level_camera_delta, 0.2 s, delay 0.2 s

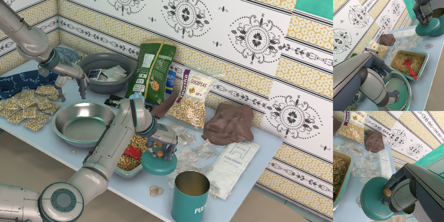R 60 909 1000, 0 100 2, 89 -1 46, 12, tips 15 32 122, 22 60 122, 3 59 123, -12 54 119, -27 57 107. L -220 829 1146, 0 100 0, -91 0 -41, 48, tips 15 -16 122, 21 -79 123, 4 -79 123, -13 -79 119, -27 -81 107. Camera 1095, 5 60 80, 100 -9 0

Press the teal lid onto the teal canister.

R548460467499522501488t502519493i499491497m501494498r500500500l500500500 L500500500500500500501t500500500i500500500m500499500r500500500l500500500
